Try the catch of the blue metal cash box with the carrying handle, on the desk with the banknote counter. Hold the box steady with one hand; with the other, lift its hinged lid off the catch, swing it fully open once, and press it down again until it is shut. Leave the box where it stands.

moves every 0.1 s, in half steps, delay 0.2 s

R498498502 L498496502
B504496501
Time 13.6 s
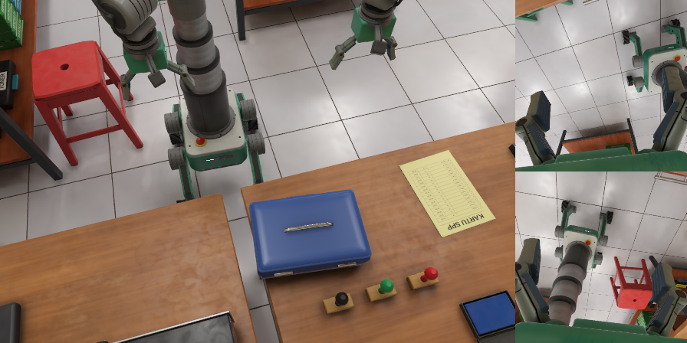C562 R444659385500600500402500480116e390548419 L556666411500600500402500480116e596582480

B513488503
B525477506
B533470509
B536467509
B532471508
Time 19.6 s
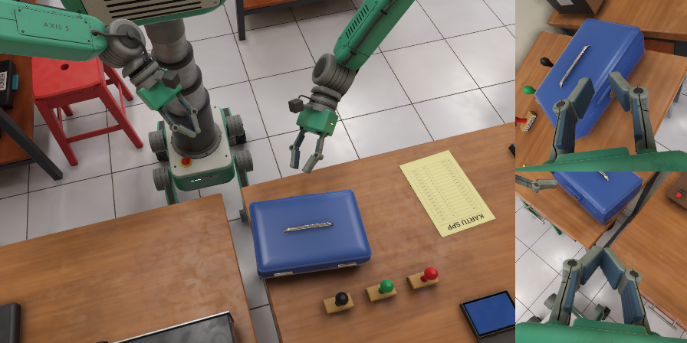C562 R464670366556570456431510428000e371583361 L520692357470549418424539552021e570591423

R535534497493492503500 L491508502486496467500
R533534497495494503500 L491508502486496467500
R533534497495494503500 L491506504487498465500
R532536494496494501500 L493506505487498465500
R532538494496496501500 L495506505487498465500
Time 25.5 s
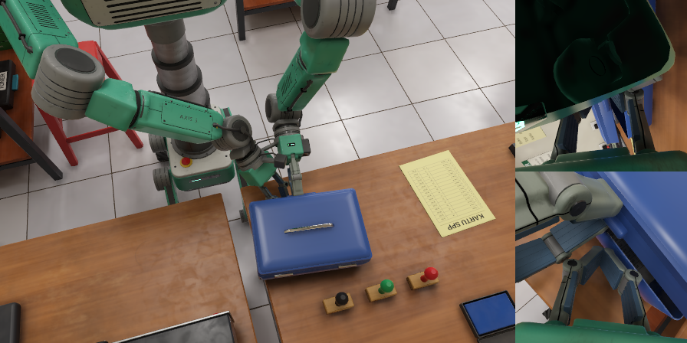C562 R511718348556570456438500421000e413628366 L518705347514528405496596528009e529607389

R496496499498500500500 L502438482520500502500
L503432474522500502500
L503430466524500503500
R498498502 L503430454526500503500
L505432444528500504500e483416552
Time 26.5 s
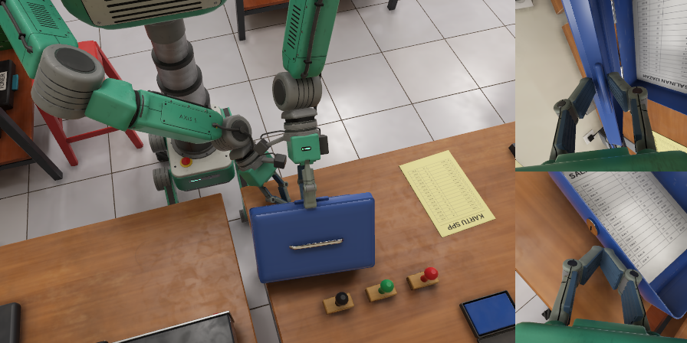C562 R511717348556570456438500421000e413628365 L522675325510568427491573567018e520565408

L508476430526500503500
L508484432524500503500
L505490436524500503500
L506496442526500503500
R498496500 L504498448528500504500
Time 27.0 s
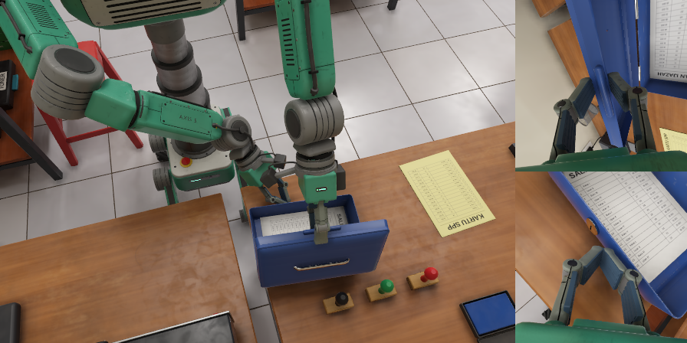C562 R511718348556570456438500421000e413628365 L524669306508584446489555583018e505571401

L504502452530500504500
L503504456528500504500
L503504464524500503500
L502504478518500502500
L500500492510500502500
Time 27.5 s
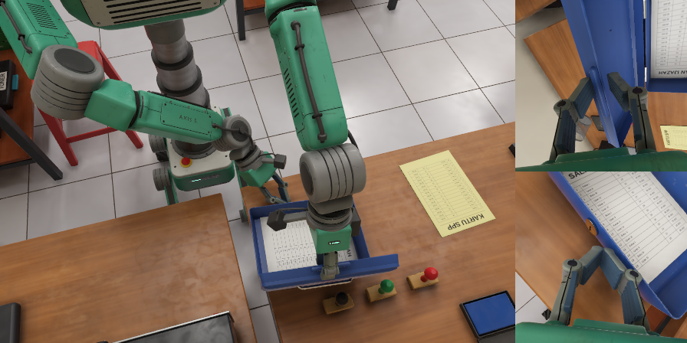C562 R511718348556570456438500421000e413628365 L526670293505595468487532594018e505589391

hold
hold
hold
hold
hold
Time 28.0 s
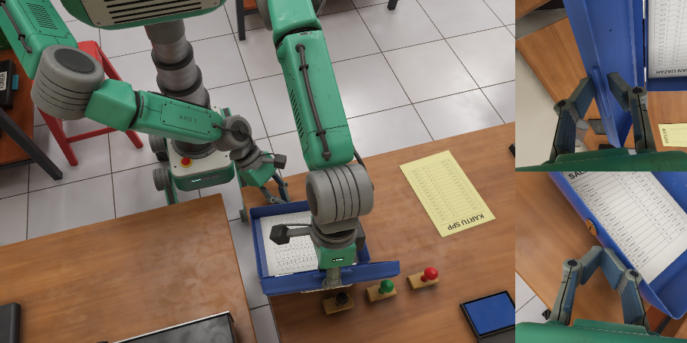C562 R511717348556570456438500421000e413628365 L526671290504597474487526596018e508600387

L497496505
hold
L495496505
hold
L497496505
L497496505
L495494513492500498500
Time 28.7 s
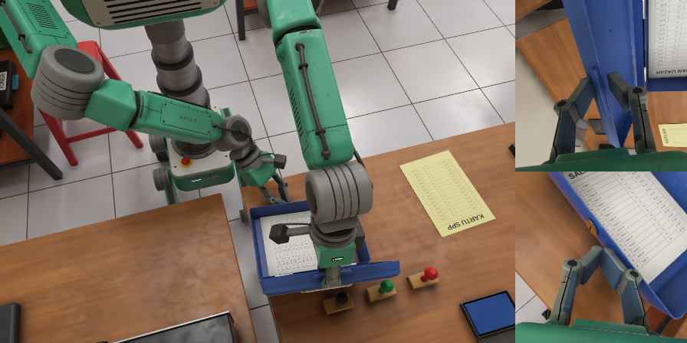C562 R511717348556570456438500421000e413628365 L526671291504597474487526596018e508600387

L495490525484500497500
L492488541476500497500e473416533
L492488551468500496500
L491492565466500495500
L489496573466500495500
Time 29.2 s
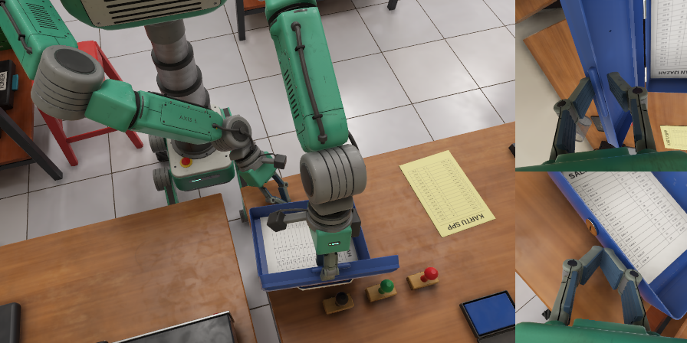C562 R511718348556570456438500421000e413628365 L525670296505592460487540591018e502580395

L490502580471500494500
L490510582473500494500
L488518579474500497500
L488526577474500497500
L489534573473500494500e575520503
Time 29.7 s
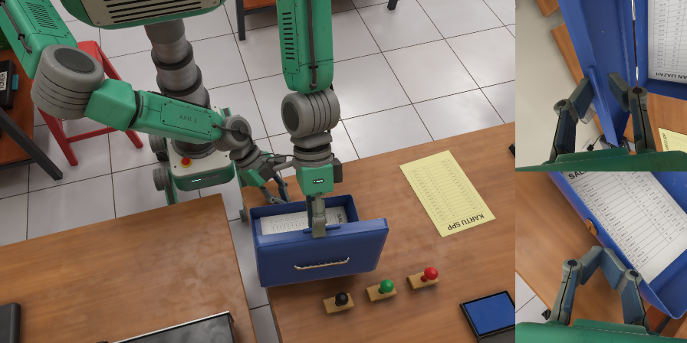C562 R511717348556570456438500421000e413628365 L522671317509575435490566575018e515564407

L488540569473500494500e570538488
L490546561472500496500
R498496500 L489550557472500496500
L490554551474500497500
L491556545474500497500
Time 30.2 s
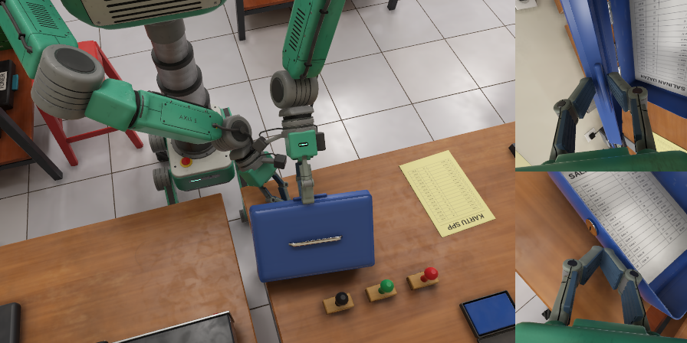C562 R511717348556570456438500421000e413628365 L520683335512556418493583556019e531575404

L495556536474500497500e517602455
L494554527476500497500e514600462
L496546520480500496500
L497540516484500497500
L496534511488500498500
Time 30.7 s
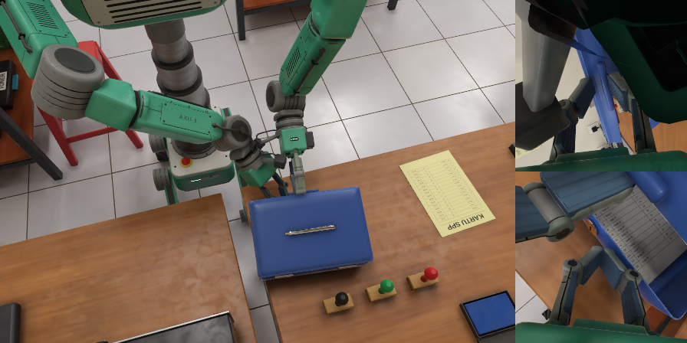C562 R511717348556570456439500421000e413628365 L518699345513536408495593536019e534600393

L496528509
L496522507496500499500
L497518505
L497516505496500499500
L498514502496500499500
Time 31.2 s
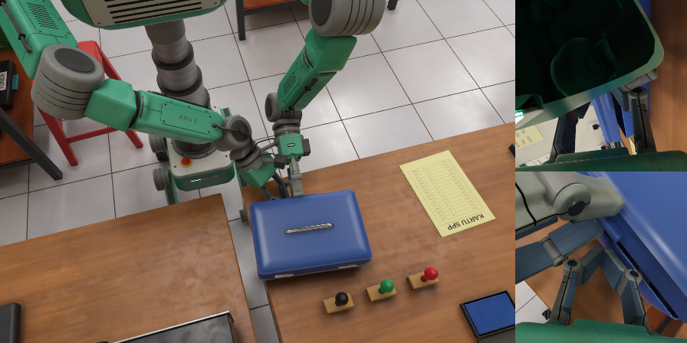C562 R511717348556570456439500421000e413628365 L518707347513529405496596528019e533610390

L500512502494500499500
L500508502494500499500
L498504502
hold
hold
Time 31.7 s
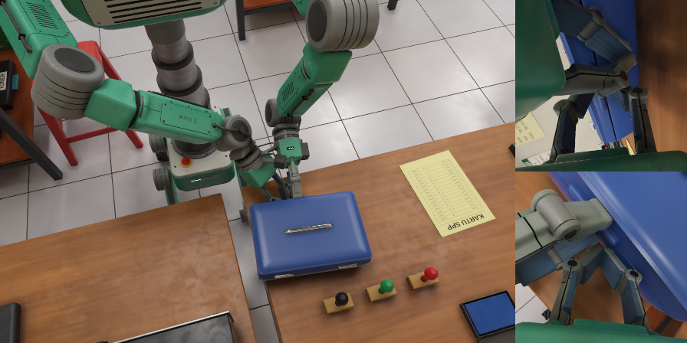C562 R511717347556570456438500421000e413628365 L518711348513524404497597524019e533617389

R481488513 L497498514506500501500e509496504
R461474529500500500530 L494492527508500500516e509486504
R440458545 L490478547506500499500e509480504
R427448557500500500540 L488462559504500501540
R422446562500500500540 L490450561502500500540
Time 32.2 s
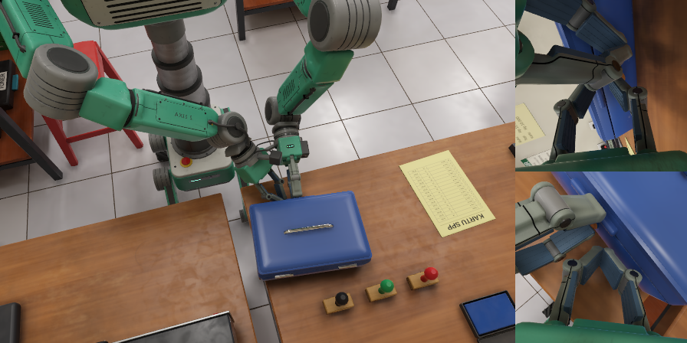C562 R506714351556570456438500421000e407623362 L518710352513527404497596526018e534615389

R429450559500500500540 L491448553500500500540
R456468538500500500530 L494464531498498500529
hold
R498498502 L500498500
L500498500
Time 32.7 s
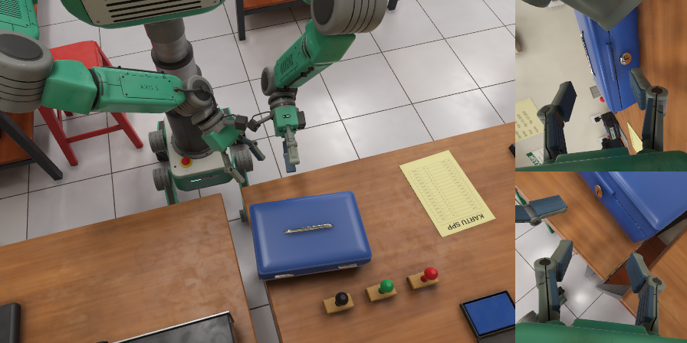C562 R490703364557569456439500421070e399614358 L516700364514528405496596527070e535609390

hold
hold
hold
hold
hold
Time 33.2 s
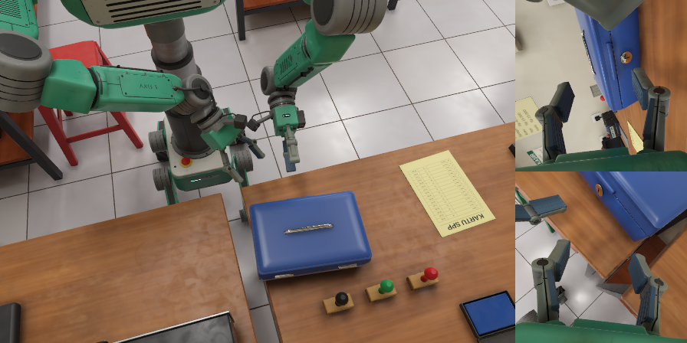C562 R490703364557570456439500421070e399614358 L516700364514527405496596527070e535609390

hold
hold
hold
hold
hold
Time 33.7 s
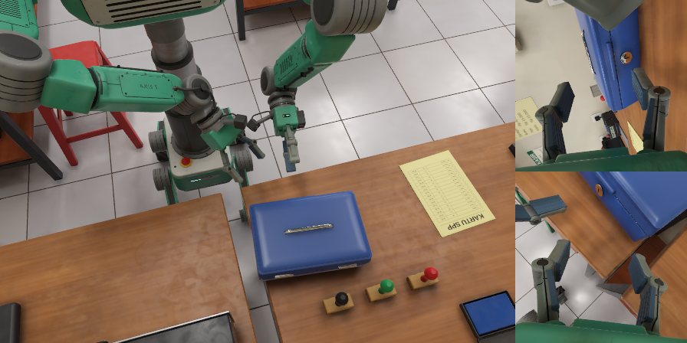C562 R490703364557570456439500421070e399614358 L516700364514527405496596527070e535609390

hold
hold
hold
hold
hold
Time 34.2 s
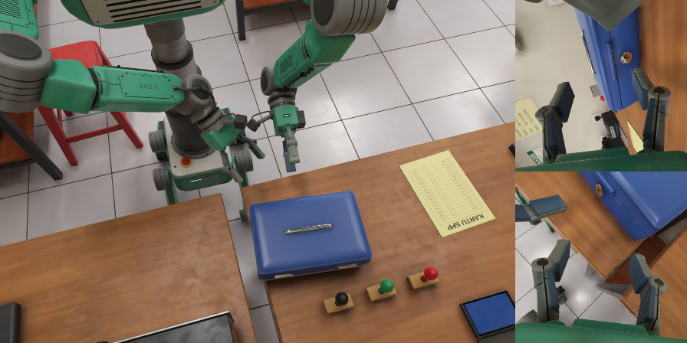C562 R490703364557570456439500421070e399614358 L516700364514527405496596527070e535609390

done
